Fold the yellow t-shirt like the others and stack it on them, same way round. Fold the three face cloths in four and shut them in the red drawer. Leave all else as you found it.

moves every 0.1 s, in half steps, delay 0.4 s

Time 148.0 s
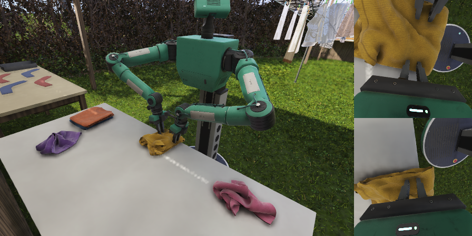C529 R481661488517598486564500577019e405569549 L503662470483598513564501577019e585583410

R500454500 L500454502
R500438500e494458503 L500438502
R500428502e493450505 L500426502
R502426502e493454509 L502424500
R502436502e495462507 L502436500
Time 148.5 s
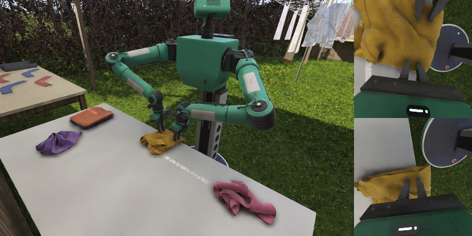C529 R482657489517598486564500576019e405566549 L504658471483598513564500577019e586580409

R502454502e498472504 L502456502
R500476500e498486502 L500476502
Re500494500
hold
hold
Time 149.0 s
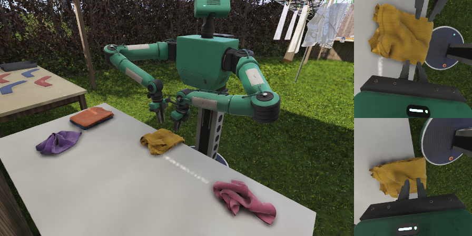C529 R482640490517598485564501576019e403556551 L504641471483598513564501577019e586572407

B499500500
B491501500
B478502501
B463504502
B452505502
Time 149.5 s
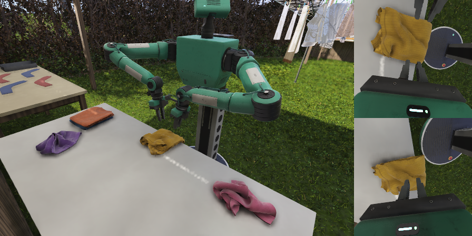C529 R482638489517598486564500576019e403553551 L504638471483598513564500577019e586571407

B446505502
R502498502 B446505502
B451505502
B462504502
B476503502
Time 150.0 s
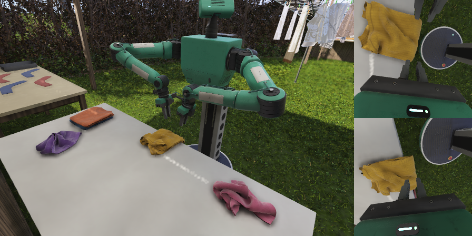C529 R495637502517598486564500577019e418553565 L518638483483598513564500577019e602570422

L496500498
hold
hold
hold
hold
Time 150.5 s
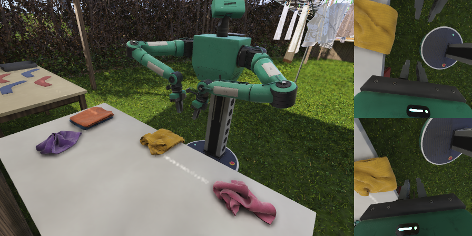C529 R511637516517598486563501577019e431554576 L533638497483598513563501577019e615571434

hold
hold
hold
hold
hold
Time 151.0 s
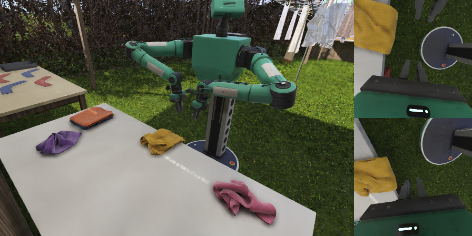C529 R510638515517598486563500577019e431553576 L532638497483598513563500577019e615571434

hold
R508500503500502496500
R520506504500504486500
R534510504501510474500
R548510506501516462500e495542524
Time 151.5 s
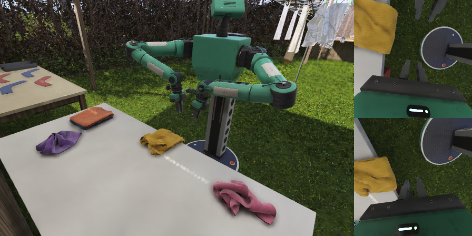C529 R510638515517598486563500577019e431553576 L533638497483598513563500577019e616571434

R558510503500522452500e492552535
R561506497499528443500e492564545
R558498491500536437500e493572556
R544492483498544433500e496576568
R525490475496552433500e501576575
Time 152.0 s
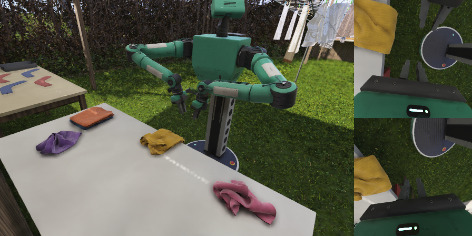C529 R517640516534593485568487572019e430560580 L533638497483598513563500577019e616571434

R500490468498558435500e505570577
R474496467499562439500e508564580
R451506470498566447500e512560582
R432516478499566458500
R423524489502562466500
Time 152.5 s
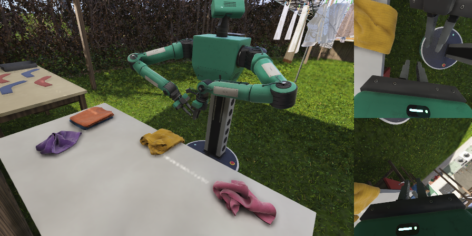C529 R530639512571560463570446547019e429579595 L533638497483598513563500577019e616570434

R422530499503556472500e518536567
R429532507502548480500
R440528513502538486500
R459520509501526492500
R479510506502514496500
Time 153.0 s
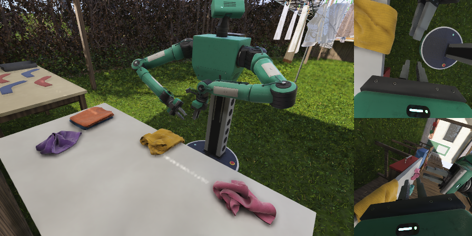C529 R515642505556529422554416508019e431591615 L532638497483598513563500577019e616571434

R494502501
hold
hold
hold
hold
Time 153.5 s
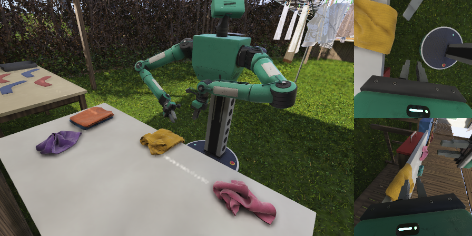C529 R500649507533525409543410491019e434596626 L532638497483598513563500577019e616570434

hold
R504498500
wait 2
R502500500498504498540 L500502500495500505540
R500502502498510496540 L500504502489500509540
R500504502499514494540 L500506502484500512540
R500504502497516494522 L496508502480500516525
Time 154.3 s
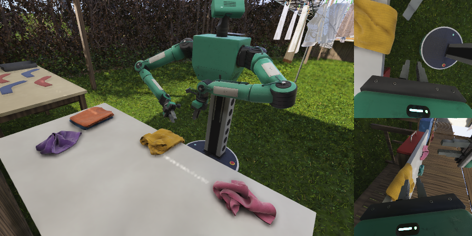C529 R501649507533525409543410491019e434596626 L532638497483598513563500577019e616570434

R500506502497516492500 L496510502478500517500
R500506502497518492500 L498510502478500517500
R500508502497518492500 L498508504478502519500
R500506502497518492500 L498508504478502519500
R498506502497518492500 L496508502478500519500
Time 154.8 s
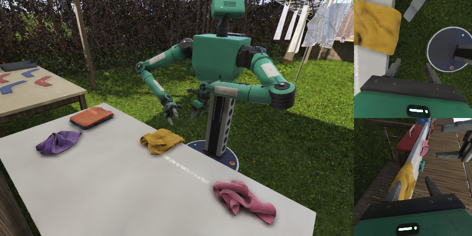C529 R500650507525522406538408488066e436599627 L532640497474597502563515577067e615572435

R498508502497520492500 L496508503478500517500
R500508502497520494500 L496508502478500517500e485526508
R500506504497518494500e513522492 L498508502478500519500e487526508
R500506504497518492500 L496508502478500519500
R500506502497518492500 L494512499478500519500
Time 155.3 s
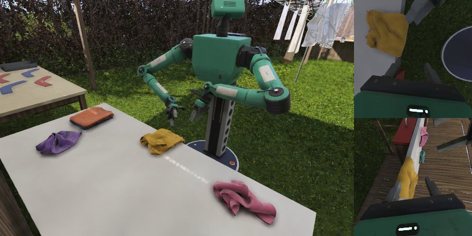C529 R500652507511518402528405485066e440606627 L530642497457589483558542570067e613579436

R500508502497518492500 L491516495478500519500
R498508504497518492500 L491518493478500517500
R498508504497518492500 L489520493478500517500
R500508504499518492500 L487522492478500519500
R500508504499518492500 L487524490478500519500e486528514
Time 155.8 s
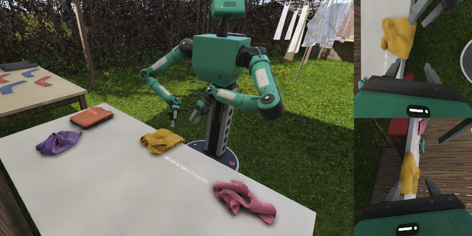C529 R499655508493515401517403484066e445614626 L528646497441572464547567557067e609590440

R500506504497518492500 L489522491478500517500e484524514
R500508504497518492500 L487522492478500517500e486526516
R500508504497518492500 L489522493478500519500
R498508504497520492500 L489522493478500519500e501540522
R500508504497518492500 L489520493478500517500e513546524
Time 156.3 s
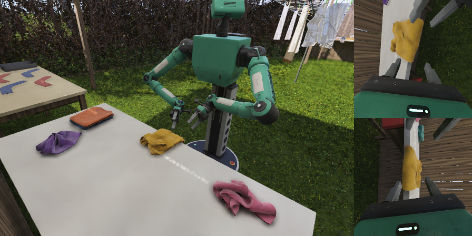C529 R498657508479514403507402484066e450620626 L525652495431554452535583543067e607597443

R500506504497516494500 L493520493478500515500e510538521
R500506504497516494500 L493516495482500516500e510534521
R500504504499512494500 L492512497486500512500e512530520
R502504504498508496500 L496510498489500509500e510522513
Le505512507
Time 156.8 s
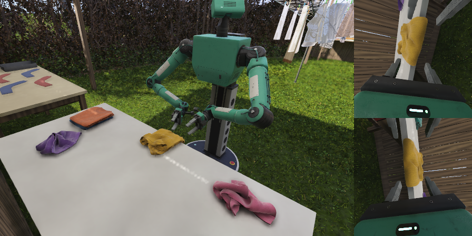C529 R498660509463514408496401486066e456627625 L521658492424530443520595523067e606607449

R502500502500502500500
hold
R500498500
hold
hold
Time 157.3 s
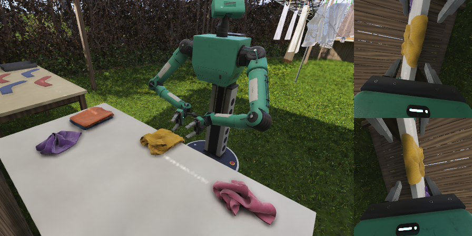C529 R497662510455514412490401489066e460631624 L519661491421515440510599512067e608614453

L502500500
R500498500
L502500500
R500498502
hold
hold
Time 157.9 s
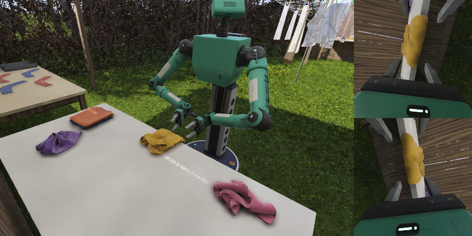C529 R497662510455514412490401489066e460631624 L520662491421515440510599512067e608614453

R500500498 L498500500
R497500496 L497500496
R495500491 L495500493
R495500491 L493500493
R497500492 L493500493
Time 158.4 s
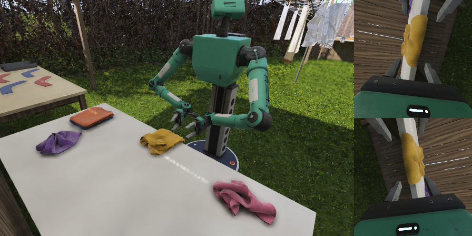C529 R497661510455514412490401489066e460630624 L520662491421515440510599512067e608614453

R495502493 L493500493
R495502493e493494489 L493500493
R495500491 L495500493
R495500491 L495500493
R495500491 L495500493
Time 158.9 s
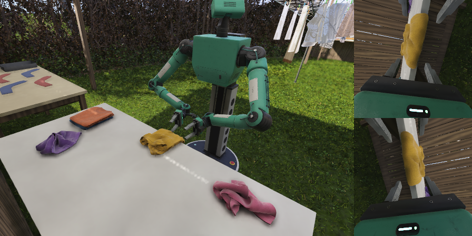C529 R495662507455514412490401489066e460631623 L518662489422515440510599512067e608613453

R495500493 L493500493
R495500493 L493500493
R497500492 L493500493
R497500492 L495498493498500502500
R495500493 L495498493
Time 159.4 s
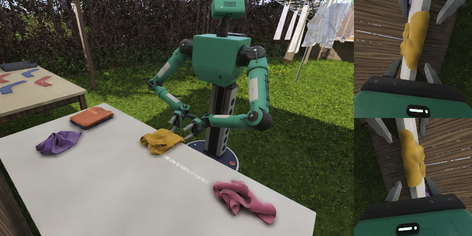C529 R493663505455514412490401489066e459630621 L515663487422515440510599512067e608613453

R495500493 L495500493500500500500
R495500491 L493500491
R495498491 L493498491
R493498493 L495498493e493492495
R493498493 L495498493
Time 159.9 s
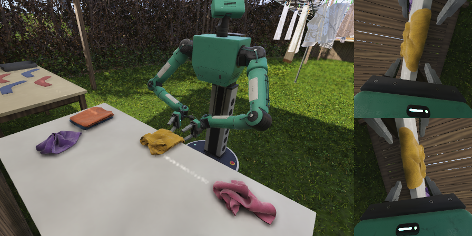C529 R492663503455514412490401489066e459630619 L513663485421514440509599511067e607612453

R493498493 L495498493
R495498493 L495498493
R495498493 L495498491
R495498491 L493498491
R495498491 L493498493
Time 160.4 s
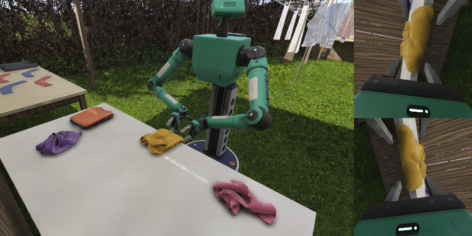C529 R490663500455514412490401489066e458629618 L511663482421514440509599511067e606611452

R493498493 L495498493
R493498493 L495498493
R495498493 L495498493
R495498493 L495498493
R495498493 L495498491
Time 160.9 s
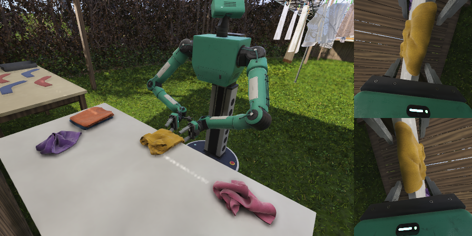C529 R488663497455514412490401489066e458629617 L509663480421514440509599511067e606610451

R495498493 L493498491
R495498493 L495498493
R497498496 L498498498
hold
hold
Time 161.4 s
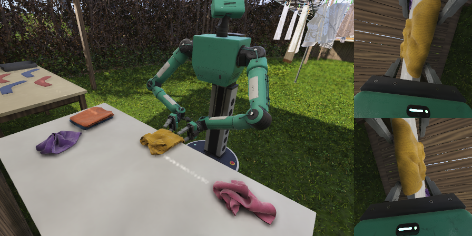C529 R486663495455514412490401489066e458629616 L507663477421514440509599511067e605609451

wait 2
R502500502500500500483 L500498500500500500483
hold
L502498502
hold
R502498500500500500484 L502500502500500500484
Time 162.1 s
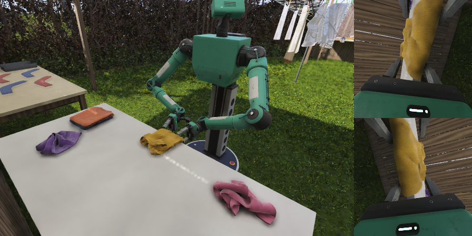C529 R485663494455514412490401489066e457629615 L507663477421514440509599511065e605609451

hold
hold
hold
R500498502500500500490 L500498500500500500486
R500498502500500500490
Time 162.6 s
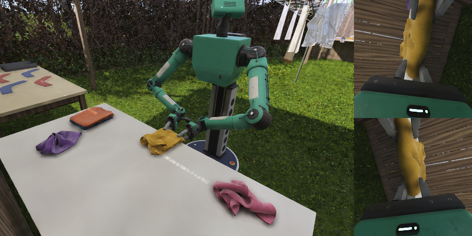C529 R485663494455515412490401489033e457629615 L507663477421515440510599511034e605609451

R502498500500500502496
R502498500
R502498502500500500500e495494493
Re495494495
L502498502
hold
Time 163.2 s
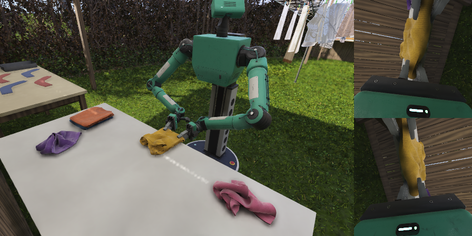C529 R485663494455514412490401489020e458629615 L506663476421515440510599511020e605609451

R500498500500500500490 L502498500500500502490
R500498500500500500490 L502498500500500502490
R502498500500500500493 L502498502500500500490
R502498502500500500494 L502498502500500500494
R502500502500500500495 L500498500500500500494e492494497
